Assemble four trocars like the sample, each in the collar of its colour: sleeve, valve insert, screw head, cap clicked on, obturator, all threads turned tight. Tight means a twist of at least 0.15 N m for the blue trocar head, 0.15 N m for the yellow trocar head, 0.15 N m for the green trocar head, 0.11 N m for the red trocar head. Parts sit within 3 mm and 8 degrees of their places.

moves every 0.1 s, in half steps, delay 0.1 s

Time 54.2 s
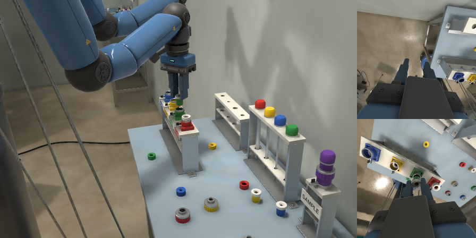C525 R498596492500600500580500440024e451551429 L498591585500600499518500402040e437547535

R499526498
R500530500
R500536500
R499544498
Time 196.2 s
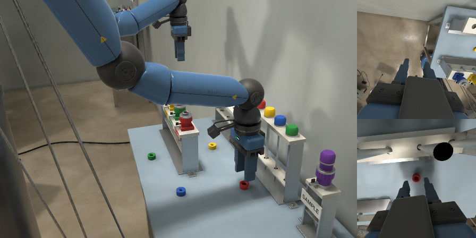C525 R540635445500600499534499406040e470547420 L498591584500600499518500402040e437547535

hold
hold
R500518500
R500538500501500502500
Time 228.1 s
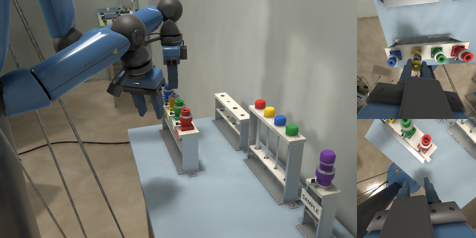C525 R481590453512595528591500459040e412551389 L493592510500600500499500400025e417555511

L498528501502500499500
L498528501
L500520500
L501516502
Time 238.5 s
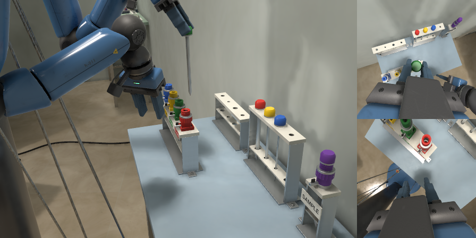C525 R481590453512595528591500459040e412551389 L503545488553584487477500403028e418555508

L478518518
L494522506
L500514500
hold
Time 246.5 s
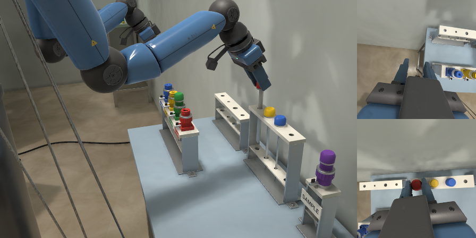C525 R556577475549585518535500406028e462549424 L484585570551585509517499402041e403555506

R501422502
R500424500
R500424500
R500428500
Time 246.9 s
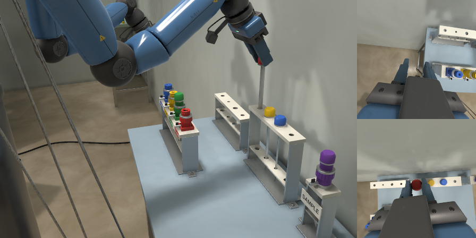C525 R556560475549585518535500406028e468547427 L484585570551585509517499402041e403555506

R496436500
R484458500500498500500
R468478501500492500500
R442488500502486499500
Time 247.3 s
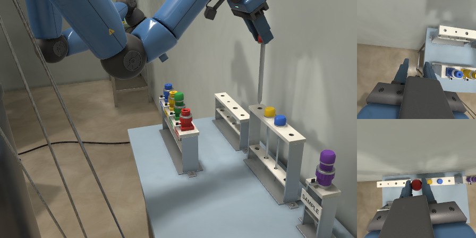C525 R553549475548586519536500407028e469545429 L484585570551585509517499402041e403555506

R418492500502482499500
R404494499500478500500
R396494497498476501500
R392494499500476500500
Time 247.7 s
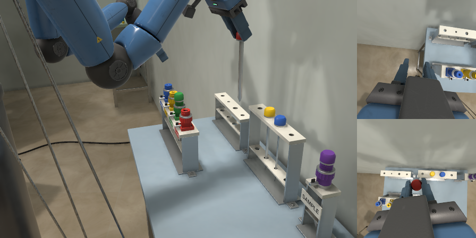C525 R535547475545585526549500413028e458551424 L484585570551585509517499402041e403555506

R393494501500476500500
R400494500500476500500
R407496500501478502500
R427500499499482503500
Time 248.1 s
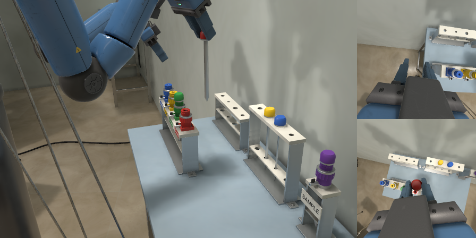C525 R512546474540585534564500423028e446554417 L484585570551585509517499402041e403555506

R448504499498488501500
R472514500500494500500
R491520501
R498514501
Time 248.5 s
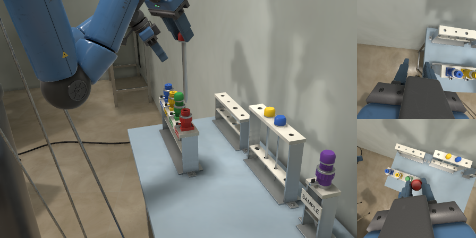C525 R503548474537585537570500428028e441555413 L484585570551585509517499402041e403555506

R500504500
hold
hold
hold
R499508498500498500500
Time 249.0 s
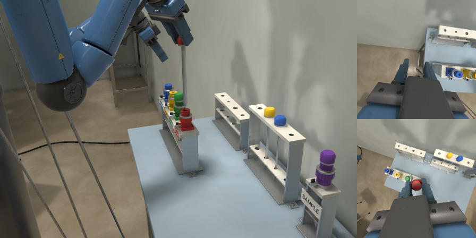C525 R503549474537585537570500428028e441555413 L484585570551585509517499402041e403555506

R498516497
R498518497
R500514500
R500514500
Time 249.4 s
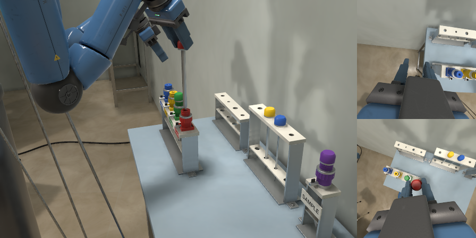C525 R503552474537585537570500429028e438555411 L484585570551585509517499402041e403555506

R500516500
hold
hold
hold
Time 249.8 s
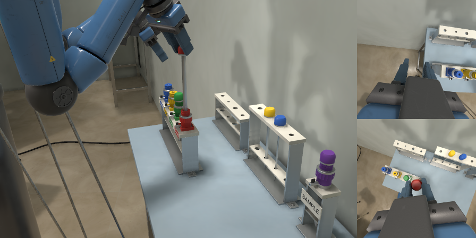C525 R503555474537585537570500429028e437556409 L484585570551585509517499402041e403555506

hold
R500518500
R500542500
R499562498
R499574498
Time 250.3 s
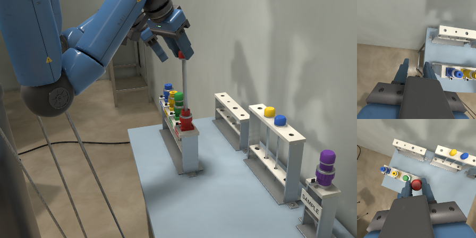C525 R503561474537585537570500429028e433556405 L484585570551585509517499402041e403555506

R497582499
R497582499
R499582498
R500578500
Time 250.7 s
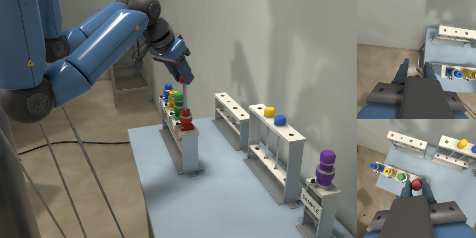C525 R503579474537585537570500429028e427555399 L484585570551585509517499402041e403555506

R500564500
R499550498
R499536498
R500524500
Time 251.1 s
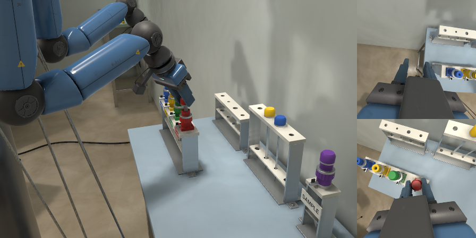C525 R503593474537585537570500429028e425555397 L484585570551585509517499402041e403555506

R500512500
hold
hold
R499504498498500501513
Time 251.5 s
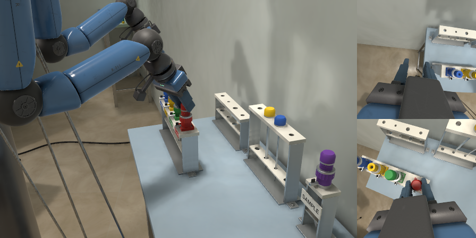C525 R503595474537585537570500429028e424555397 L484585570551585509517499402041e403555506

hold
hold
hold
R500500500
hold
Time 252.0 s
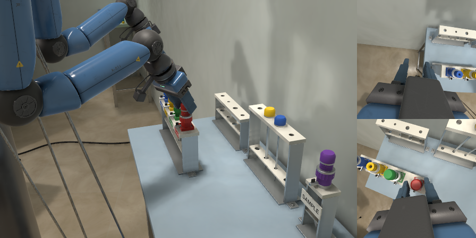C525 R503595474537585537570500429041e425555397 L484585570551585509517499402041e403555506

R498488501
R498468501
R502458499500502500500
R508456498500506500500
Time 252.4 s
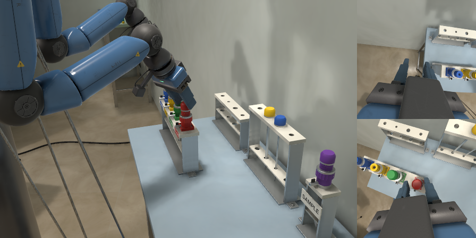C525 R503590474537585536570500428041e425555397 L484585570551585509517499402041e403555506

R521468497500510500500
R541484491500512500500
R563496485500516500500
R585498482500520500500
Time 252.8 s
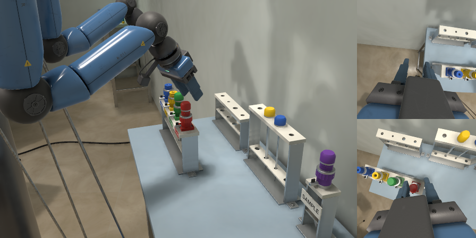C525 R511585472540585533563500422041e429555402 L484585570551585509517499402041e403555506

R597500479500524500500
R603500478500524500500
R605498477499524498500
R602498476499526498500
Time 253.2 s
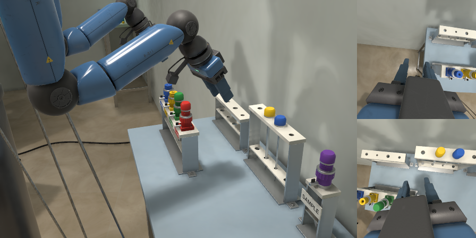C525 R534586467545585525548500412041e442555411 L484585570551585509517499402041e403555506

R599498478500526500500
R594498478500524500500
R581500479499520498500
R559504486499516498500
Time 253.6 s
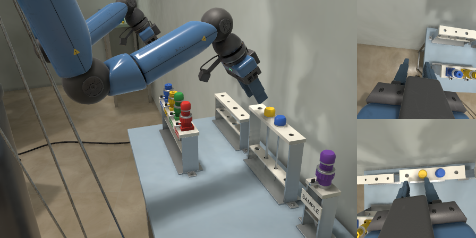C525 R554586463549586517532500405041e456552417 L484585570551585509517499402041e403555506

R534510491500512500500
R514518496500508500500
R503516498
R498508501
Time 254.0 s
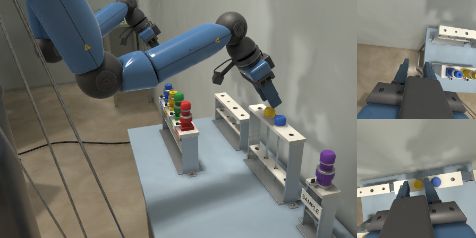C525 R559589461550586513525500403041e459551419 L484585570551585509517499402041e403555506

hold
R500500500500502500500
hold
hold
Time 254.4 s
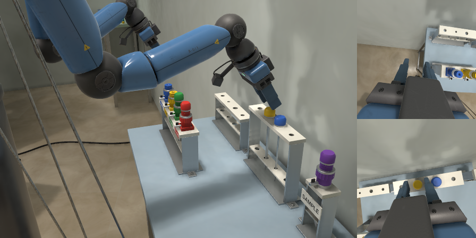C525 R559589462550586513525500403041e459551419 L484585570551585509517499402041e403555506

hold
R499514498
R499528498
R499532498
R499526498502498499460
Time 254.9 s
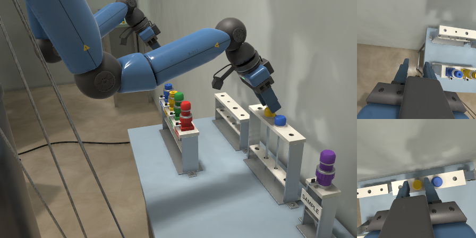C525 R559593461550586513525500403041e459551418 L484585570551585509517499402041e403555506

R500516500
R500506500
hold
hold
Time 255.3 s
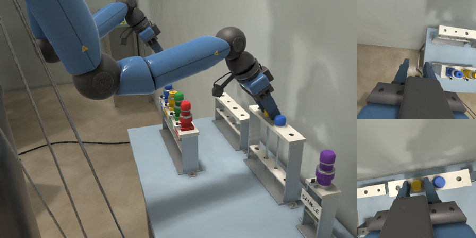C525 R559596461550585514525501403036e458552418 L484585570551585509517499402041e403555506

hold
hold
hold
R500478500
R500456500
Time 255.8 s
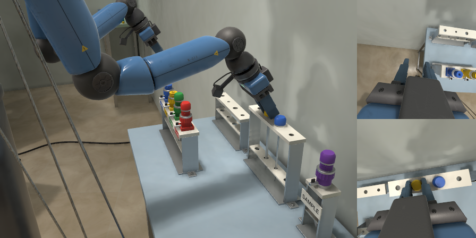C525 R559596461550585514525501403028e458552418 L484585570551585509517499402041e403555506

R500436500
R500424500
R500420500
R500420500
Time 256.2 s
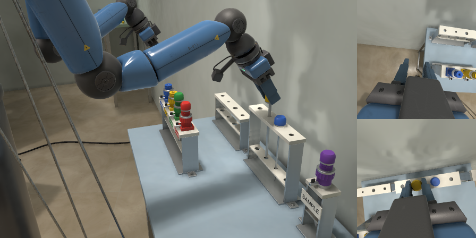C525 R559581461550585514525501403028e461551419 L484585570551585509517499402041e403555506

R500420500
R500420500
R500422500
R500422500
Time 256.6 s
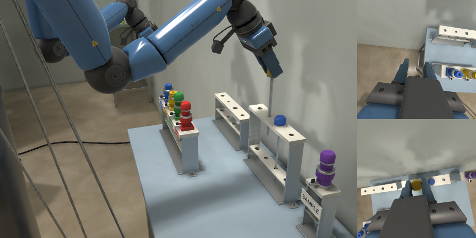C525 R559564461550585514526501403028e466548422 L484585570551585509517499402041e403555506

R498430501
R496442505
R485462514499494498500
R467482527499488498500
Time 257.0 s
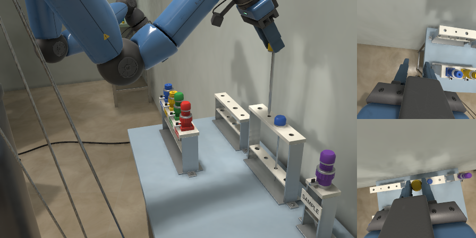C525 R558550462550585514526501403028e470546425 L484585570551585509517499402041e403555506

R446492542500482500500
R428494555500476500500
R417496564500470500500
R412496567501470502500
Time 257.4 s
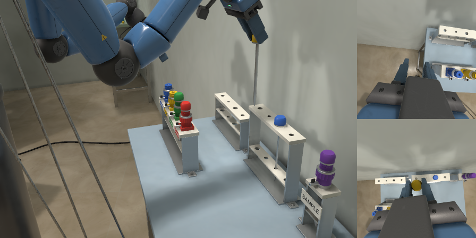C525 R545548472548585522541500409028e464548426 L484585570551585509517499402041e403555506

R412496567501470502500
R412496567500468500500
R412496567500468500500
R412494567500468500500
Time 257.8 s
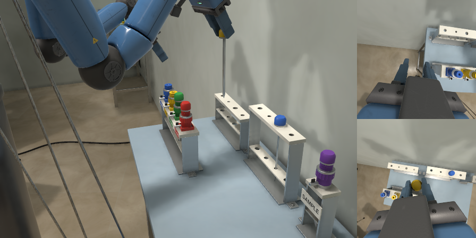C525 R526547487542585532561500421028e456550428 L484585570551585509517499402041e403555506

R410494568501468502500
R412494567501470502500
R414494563500470500500
R421496559500472500500
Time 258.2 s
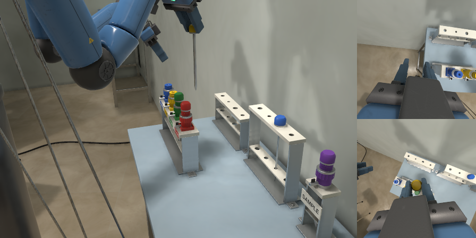C525 R506546501533585541578500437028e452550431 L484585570551585509517499402041e403555506

R437498547501478502500
R457504533501484502500
R477514516
R493520504500498500500
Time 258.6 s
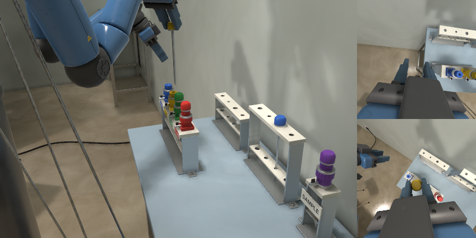C525 R494546511526585546586500450028e449550433 L484585570551585509517499402041e403555506

R499514498
hold
R500500500
hold
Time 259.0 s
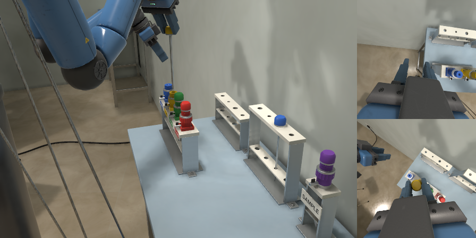C525 R493549511526585546587500450028e448551431 L484585570551585509517499402041e403555506

hold
hold
R499506498500498500500
R498514497
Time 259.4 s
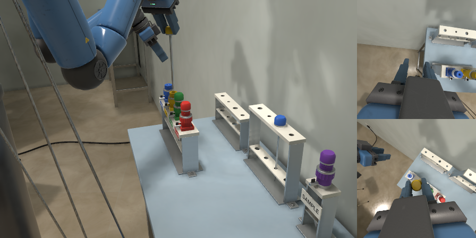C525 R493550511526585546587500450028e448551431 L484585570551585509517499402041e403555506

R500518496
R501516497
R500516500
R500514500
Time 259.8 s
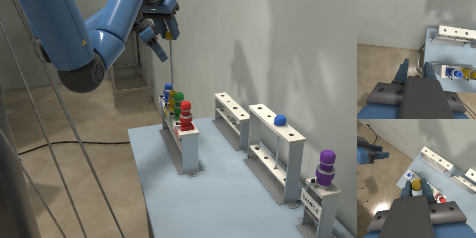C525 R493553510526585546587500451028e447552429 L484585570551585509517499402041e403555506

R500508500
hold
hold
hold
R500518500
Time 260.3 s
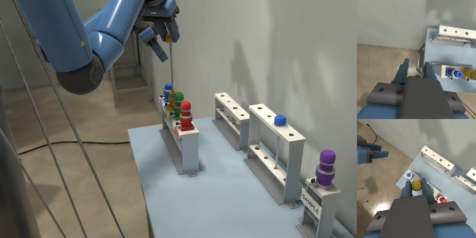C525 R493555511525585546587501451028e446552428 L484585570551585509517499402041e403555506

R500542500
R499562498
R499574498
R500582500
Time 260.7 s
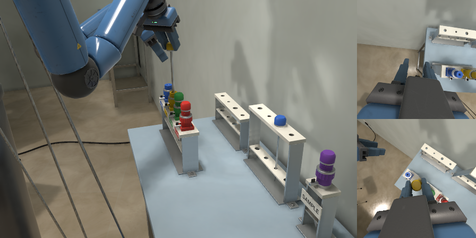C525 R493565511525585546587501451028e443554422 L484585570551585509517499402041e403555506

R500584500
R499582498
R499578498
R499564498
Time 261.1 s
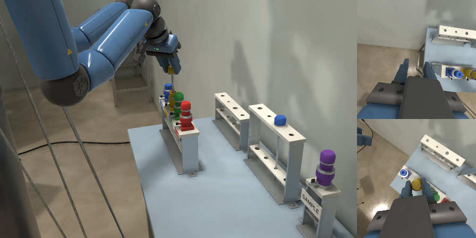C525 R493584511525585546587501451028e440555416 L484585570551585509517499402041e403555506

R499550498
R499536498
R500524500
R500512500
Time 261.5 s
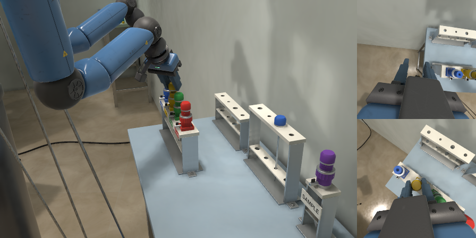C525 R493594511526585546587501451028e439555415 L484585570551585509517499402041e403555506

hold
hold
R499502498500500500513
hold
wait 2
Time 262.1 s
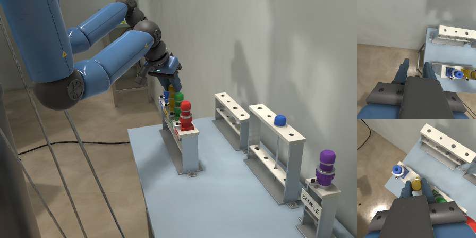C525 R493595511526585546587500451028e439555415 L484585570551585509517499402041e403555506

hold
hold
R500488500
R500468500
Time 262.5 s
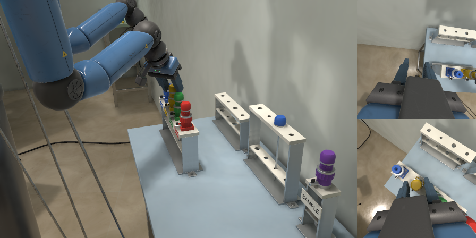C525 R493595510526585546587500451041e439555415 L484585570551585509517499402041e403555506

R502458499
R505458497498504501500
R516468488498510501500
R530484473498512501500
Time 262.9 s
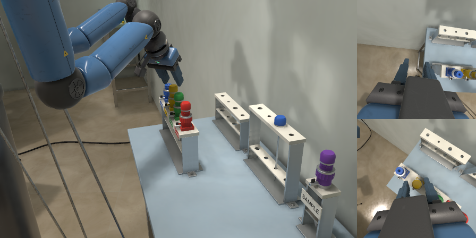C525 R494587510526585545586500449041e440555416 L484585570551585509517499402041e403555506

R548496455498514501500
R565498442498516501500
R575500434498520501500
R579500429498522501500
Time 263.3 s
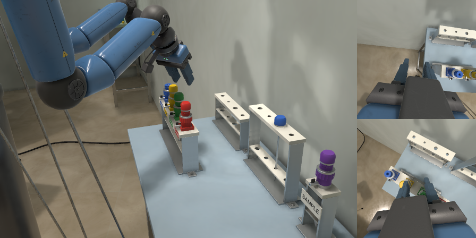C525 R506585499530586541579501439041e441555414 L484585570551585509517499402041e403555506

R580500427497522502500
R579498429497522502500
R579500429497522502500
R579500429498522501500
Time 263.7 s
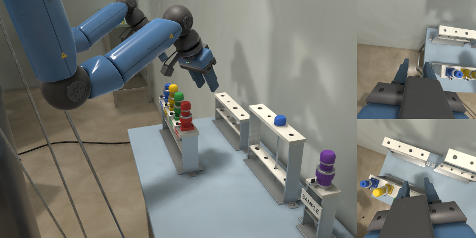C525 R524585484535587534568501427041e445555414 L484585570551585509517499402041e403555506

R581500428498522501500
R580498427497522502500
R578498428497522502500
R579500429497522502500
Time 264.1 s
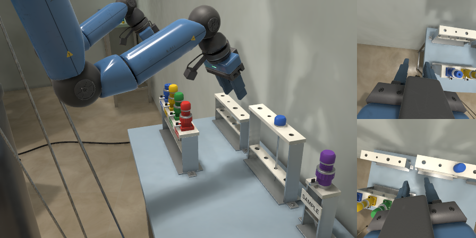C525 R541585468538589526555501417041e452553415 L484585570551585509517499402041e403555506

R577500430498520501500
R572498433498520501500
R559500443498518501500
R545504459498514501500
